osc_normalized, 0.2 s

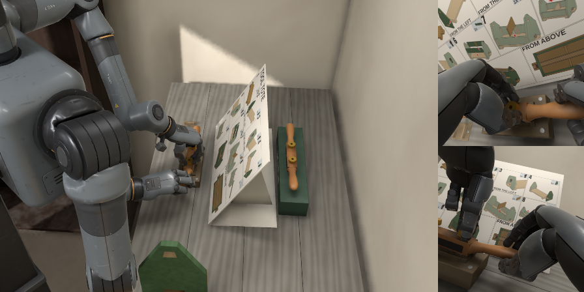R 388 -55 65, 69 -7 -72, 51 -66 55, 21, tips 17 28 124, 25 63 125, 6 66 125, -13 41 65. L 459 -8 77, -1 1 -100, -92 39 1, 12, tips 18 -32 123, 25 -60 124, 6 -61 124, -13 -41 63. Base. Camera -188 -747 1063, 53 50 -69, 69 -72 0

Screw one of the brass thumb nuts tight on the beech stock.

[0.000, 0.000, 0.000, 0.000, 0.000, 0.000, 0.61, 0.000, 0.000, 0.000, 0.000, 0.000, 0.000, 0.000, 0.000, 0.000, 0.000, 0.000, 0.000, -0.008, -0.004, 0.002, -0.020, 0.006, -0.659, 1.00, -0.006, 0.008, 0.001, -0.001, -0.002, 0.009, 0.000, -0.010, 0.006, 0.000, 0.000, -0.011, 0.000, 0.000, 0.000]
